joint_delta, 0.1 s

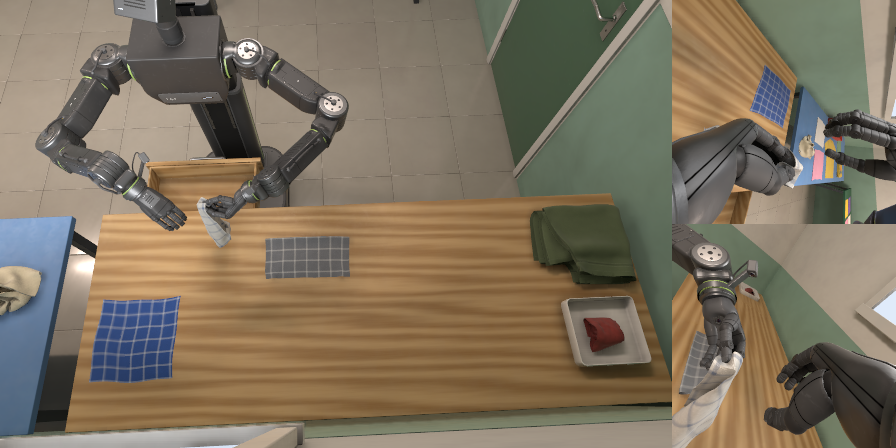R joints 90 23 -64 83 83 -68 10, 583 27 1162, 5 18 -98, 61 77 18, 31, tips 12 18 104, 18 61 105, 3 61 105, -11 61 102, -23 63 92. L joints 77 58 -75 100 136 -41 76, 536 92 1131, -19 -97 13, -67 22 71, 0, tips 13 -39 102, 18 -46 105, 3 -46 104, -11 -43 103, -23 -44 92. Torso joints 724. Base. Camera 1063 432 2217, -38 2 -92, 5 100 0

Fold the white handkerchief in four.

R496555516506554497512504t500498500i500502500m500501500r500502500l500502500 L539490491480463455489500t501493497i499506498m500501500r500500500l500500500 T498 B500500500
